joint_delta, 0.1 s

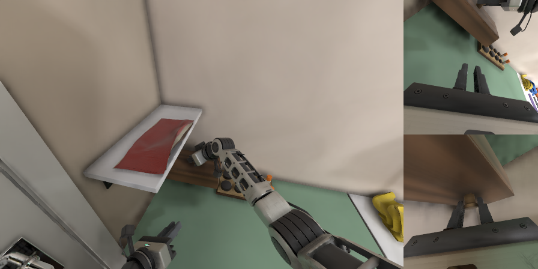R joints 43 -5 -27 57 33 -55 -25, 631 38 148, 50 52 -70, -72 69 0, 29. L joints -29 3 -11 116 40 -25 -15, 371 86 92, 81 -45 -37, -24 -84 49, 15. Torso joints 483. Base. Head 0 34. Camera 129 0 615, 83 0 -56, 0 -100 0

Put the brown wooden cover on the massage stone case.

R480532509559513469499472 E501500
